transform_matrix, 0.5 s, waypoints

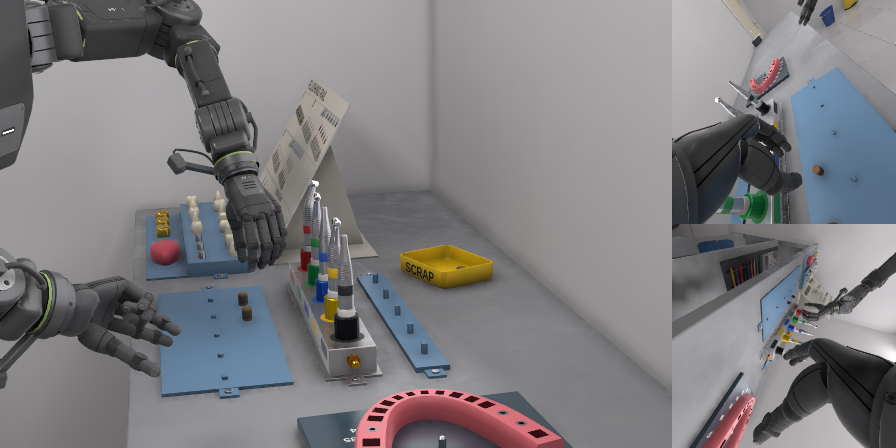R 422 -241 118, 85 15 -51, -18 98 0, 81, tips 12 -10 103, 20 89 104, 5 90 105, -8 34 55, -18 32 50. L 397 194 90, 0 0 -100, -64 77 1, 30, tips 12 -18 105, 18 -60 106, 3 -60 105, -11 -61 102, -23 -62 92. Base. Camera 807 -1239 514, -19 95 -25, 98 19 -3
right matrix: -0.498 -0.175 0.849 0.422 -0.087 0.985 0.152 -0.241 -0.863 0.002 -0.505 0.118; gripper: 0.081; thumb: 0.012 -0.010 0.103; index: 0.020 0.089 0.104; middle: 0.005 0.090 0.105; ring: -0.008 0.034 0.055; little: -0.018 0.032 0.050
left matrix: -0.765 -0.644 -0.004 0.397 -0.644 0.765 0.004 0.194 0.000 0.006 -1.000 0.090; gripper: 0.030; thumb: 0.012 -0.018 0.105; index: 0.018 -0.060 0.106; middle: 0.003 -0.060 0.105; ring: -0.011 -0.061 0.102; little: -0.023 -0.062 0.092
base: 0.000 0.000 0.000

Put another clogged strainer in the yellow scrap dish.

right matrix: -0.497 -0.176 0.850 0.423 -0.086 0.984 0.154 -0.241 -0.863 0.003 -0.505 0.118; index: 0.020 0.090 0.104; middle: 0.005 0.089 0.105; little: -0.018 0.033 0.050
left matrix: -0.814 -0.581 -0.005 0.392 -0.581 0.814 -0.004 0.187 0.007 0.000 -1.000 0.034; gripper: 0.029; thumb: 0.012 -0.019 0.105; ring: -0.011 -0.060 0.102
